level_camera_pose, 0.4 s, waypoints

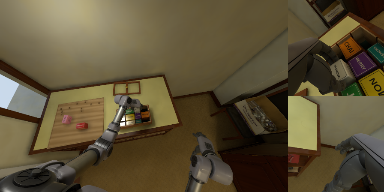R 318 680 23, 0 100 0, 34 0 94, 96, tips 15 -12 123, 26 105 124, 5 106 125, -16 106 122, -40 102 103. L -64 831 310, 1 100 -1, -99 0 -16, 45, tips 15 -16 124, 23 -76 125, 5 -76 125, -12 -42 56, -28 -40 51. Base. Camera 1783, 0 88 47, 100 0 0
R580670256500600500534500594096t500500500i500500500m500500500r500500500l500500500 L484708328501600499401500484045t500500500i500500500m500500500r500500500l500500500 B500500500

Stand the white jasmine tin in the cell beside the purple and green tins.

L484711328501600500401501484046t500501500i500499500m500499500
